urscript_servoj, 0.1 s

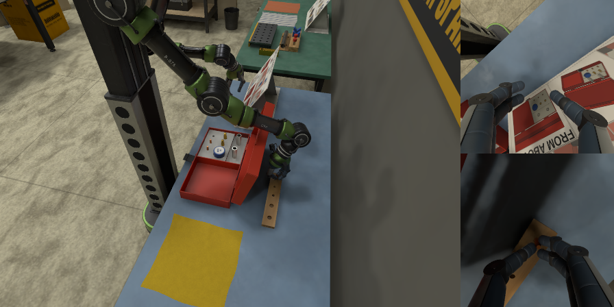R joints -8 32 38 -15 -103 -28, 568 -176 39, 4 7 -100, 81 59 7, 1, tips 0 -9 145, 12 10 148, -12 6 145. L joints 6 -35 124 -28 -58 -132, 286 286 118, 0 0 -100, 71 71 0, 40, tips 0 29 145, 12 -28 147, -12 -28 147. Torso joints 835. Base. Camera 523 -903 947, -15 66 -74, 98 21 0
servoj([-0.1324, 0.5559, 0.6707, -0.2674, -1.7931, -0.4901]) # right
rq_move(254) # right
set_thumb([0.000, -0.009, 0.145]) # right
set_index([0.012, 0.010, 0.148]) # right
set_middle([-0.012, 0.006, 0.145]) # right
servoj([0.1011, -0.6181, 2.1580, -0.4936, -1.0199, -2.3080]) # left
rq_move(175) # left
set_thumb([0.000, 0.029, 0.145]) # left
set_index([0.012, -0.028, 0.147]) # left
set_middle([-0.012, -0.028, 0.147]) # left
set_torso([0.835])
set_base([0.000, 0.000, 0.0000])

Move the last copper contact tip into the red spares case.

servoj([-0.1352, 0.5297, 0.7720, -0.2836, -1.8708, -0.5267]) # right
rq_move(255) # right
set_thumb([0.000, -0.005, 0.144]) # right
set_index([0.012, 0.005, 0.146]) # right
set_base([0.000, 0.000, 0.0006])
